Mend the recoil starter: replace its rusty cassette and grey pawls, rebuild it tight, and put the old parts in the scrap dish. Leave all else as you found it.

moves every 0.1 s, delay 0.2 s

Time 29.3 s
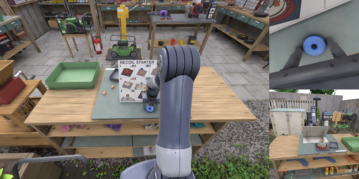C544 R526668373500600500600500495064e528544319

R500499500500500501490
R501499499500500500490
R500499499500500500490
R500499499
hold
hold
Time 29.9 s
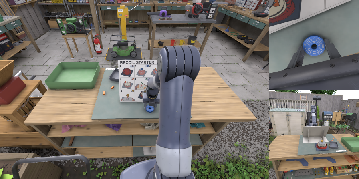C544 R526668373500600500600500495054e528544319

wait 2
R500494499
R501487500
R502475500
R503464501
R505455503
R508452506
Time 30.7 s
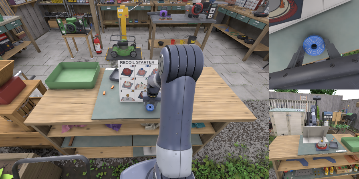C544 R526663373500600500600500495054e528541316

R513456510
R517463513
R519475515
R518485514
R513494510
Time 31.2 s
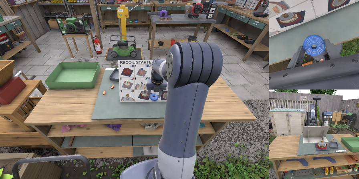C544 R532640378499600500600501495054e531536306

R509498506
R504500503
hold
hold
hold
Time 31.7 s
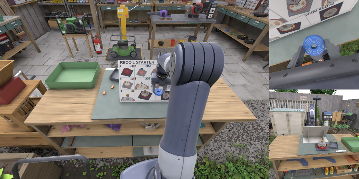C544 R538636383499600500600501495054e533537308

hold
B499496500
B498490499
R502499499 B497482499
B496475499
B495468499
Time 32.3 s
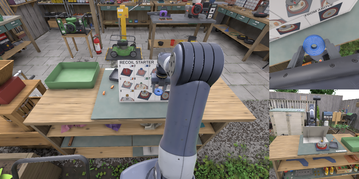C544 R538636383500600500600500495054e533537308

B494462498
B493456498
B492450497
B492445497
B491441497
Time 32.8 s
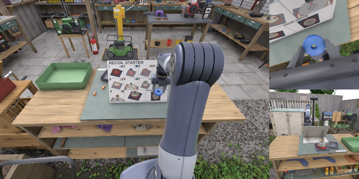C544 R538636383500600500600500495054e533537308

B490437497
B489433497
B489431497
B489430496
B488429496
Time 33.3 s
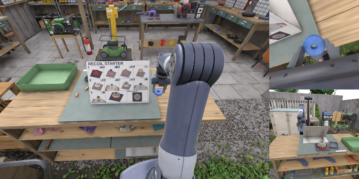C544 R538636383500600500600500495054e533537308

B488429496
B488429497
B489431497
B490433497
B490436496
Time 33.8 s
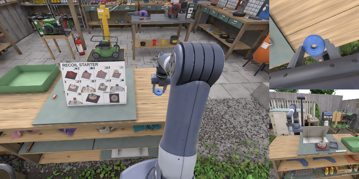C544 R538636383499600500600501495054e533537308

B490439497
B491444497
B492450497
B493455498
B494461498
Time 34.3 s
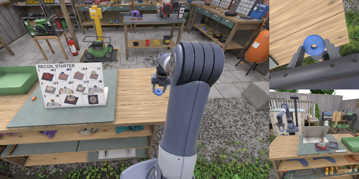C544 R538636383499600500600501495054e532537308

B495467498
B495473499
B497480499
B498488499
B499495500
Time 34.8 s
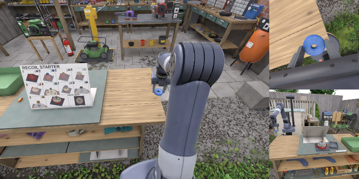C544 R538636383499600500600501495054e533537308

B500496505
B500489512
B501480521
B501471530
B501464538
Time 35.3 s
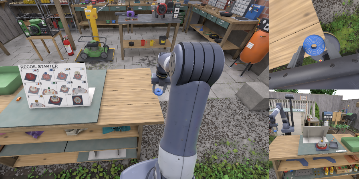C544 R538636383500600500600500495054e534537308

B502457546
B503451552
B503445559
B504441564
B504436568
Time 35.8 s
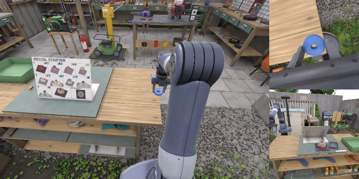C544 R538636383500600500600500495054e533537308

B505433571
B505431574
B506429576
B505430575
B505430575
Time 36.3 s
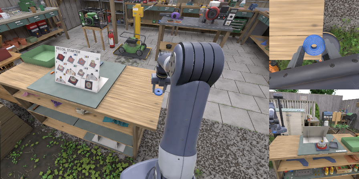C544 R538636383500600500600500495054e533537309

B505432573
B505434570
B504438566
B504443561
B503448556
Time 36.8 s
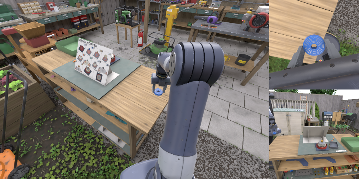C544 R538636383500600500600500495054e533537308

B502454549
B502461542
B502469534
B501476526
B500484517
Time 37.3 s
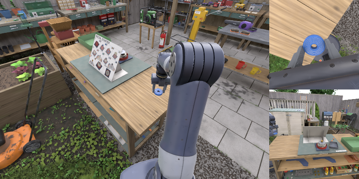C544 R538636383499600500600501495054e532537308

B500492508
B500497503
B500495503
B500489506
B500483510
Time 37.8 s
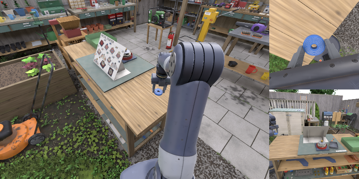C544 R538636383499600500600501495054e533537308

B500478513
B500473516
B501469518
B501464521
B501459524
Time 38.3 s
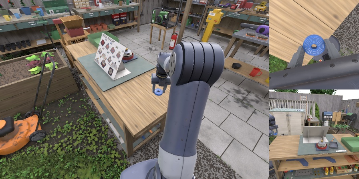C544 R538636383500600500600500495054e533537308

B501455527
B501451529
B501447532
B502444534
B502440536
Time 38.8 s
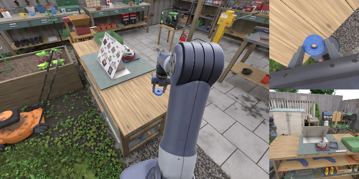C544 R538636383500600500600500495054e533537308

B502436537
B502434539
B503432540
B503430541
B503428543
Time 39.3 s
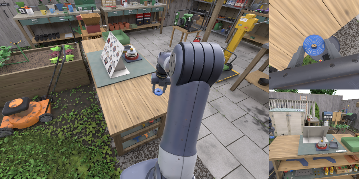C544 R538636383500600500600500495054e533537308

B503427544
B503426544
B503426544
B503425545
B503426544
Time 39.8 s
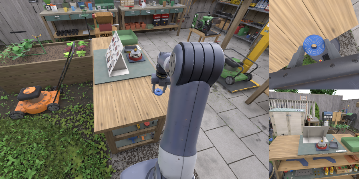C544 R538636383500600500600500495054e533537308

B503425544
B503426543
B503427543
B502430542
B502432541
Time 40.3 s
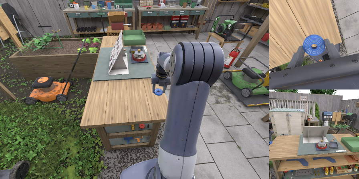C544 R538636383500600500600500495054e533537308

B502435539
B503437538
B502439536
B502443533
B501447531
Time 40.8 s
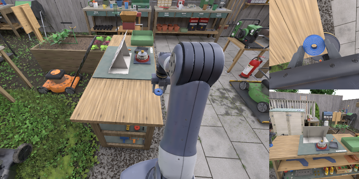C544 R538636383500600500600500495054e533537308

B501451529
B501455527
B501459525
B501463522
B501468519
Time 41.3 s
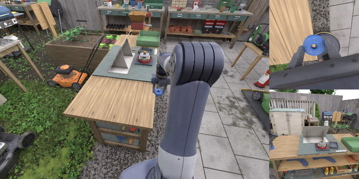C544 R538636383499600500600501495054e533537308

B501473516
B500478513
B500483510
B500488507
B500494504
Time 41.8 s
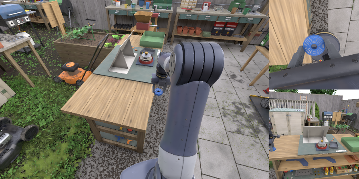C544 R538636383499600500600501495054e533537308

B500497503
B500493507
B500485516
B500476525
B501468534
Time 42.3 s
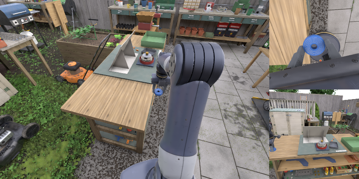C544 R538636383500600500600500495054e534537308

B501461542
B502454550
B502448556
B503443562
B503438568
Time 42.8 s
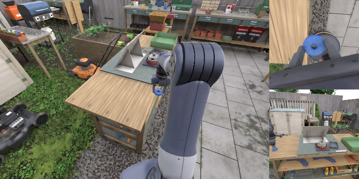C544 R538636383500600500600500495054e533537309

B504435571
B504431575
B505430576
B505429576
B505430576
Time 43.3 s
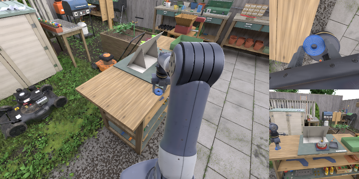C544 R538636383500600500600500495054e533537309

B504430576
B504434573
B503437568
B503441564
B503447558
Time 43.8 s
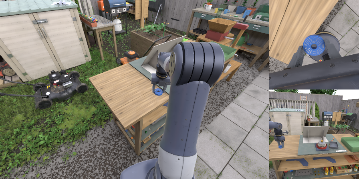C544 R538636383499600500600501495054e532537309

B502453552
B501459545
B501466537
B501474528
B500482519
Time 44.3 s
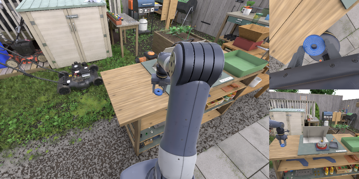C544 R538636383499600500600501495054e533537308

B500490510
B500496503
B501495501
B501490501
B502483502
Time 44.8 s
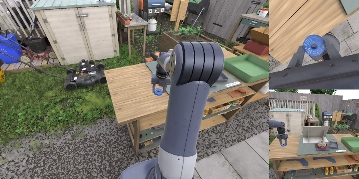C544 R538636383499600500600501495054e533537308

B502476502
B503471503
B504466503
B505461504
B505455504
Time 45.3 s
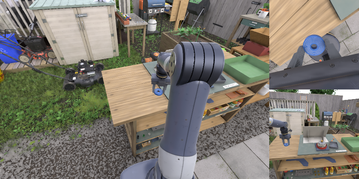C544 R538636383500600500600500495054e533537308

B505451505
B506446505
B506443506
B507440506
B507436506
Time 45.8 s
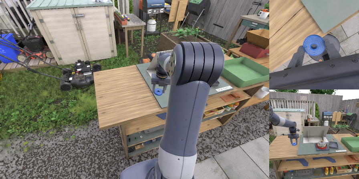C544 R538636383500600500600500495054e533537308

B508433506
B508431507
B508429508
B508427508
B508427507
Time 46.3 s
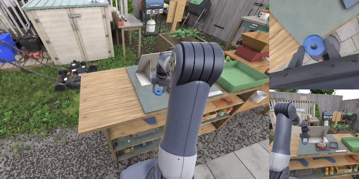C544 R538636383500600500600500495054e533537308

B508427507
B509426507
B509427507
B508429507
B508430507
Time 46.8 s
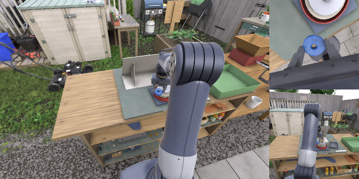C544 R538636383500600500600500495054e533537308

B508431507
B507433507
B507437506
B507440506
B506444506
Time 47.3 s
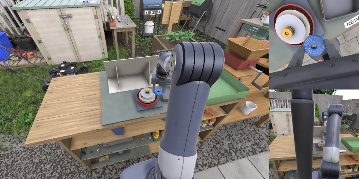C544 R538636383499600500600501495054e533537308

B506448505
B505453504
B505457504
B504462504
B504467504
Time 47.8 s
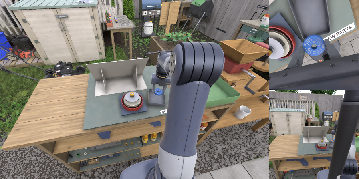C544 R538636383499600500600501495054e533537308

B503473503
B502479502
B501485501
B501491501
B501496501
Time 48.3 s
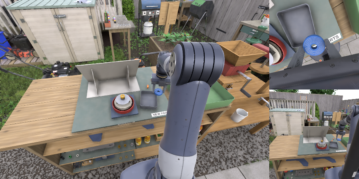C544 R538636383499600500600501495054e533537308

hold
hold
hold
hold
R494499497
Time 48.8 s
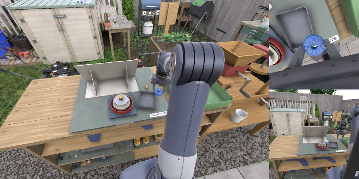C544 R538636383500600500600500495054e533537308

R486499494500499500500
R473500490
R463500486500498500500
R454500483500497500500
R450500481500497501500
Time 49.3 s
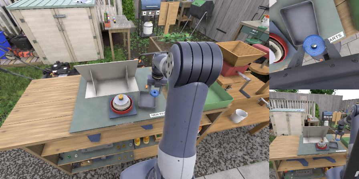C544 R529636380500600500600500496054e531536307

R449502481500497501500
R449502481500497500500
R449503481500496500500
R448504481500496501500
R449505481500496501500
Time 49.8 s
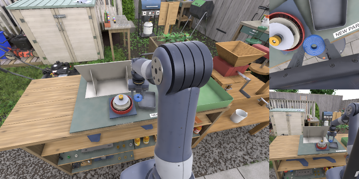C544 R502637371500600500600500502054e522534301

R449506481499496501500
R450507481499496501500
R449509481500496500500
R450511482500496500500
R450513482500496501500
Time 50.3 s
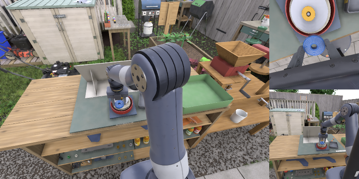C544 R474641361500600500599500510054e512535299

R451516483500497501500
R453519483500497501500
R456524484500496501500
R459527485500497501500
R467530487500498500500
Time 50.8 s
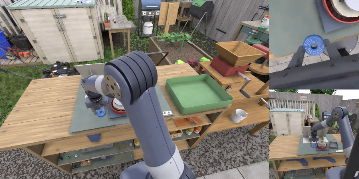C544 R447650351500600500599500517054e497541302

R476529491500498500500
R485524494500498501500
R491517497
R497512498
R500508499
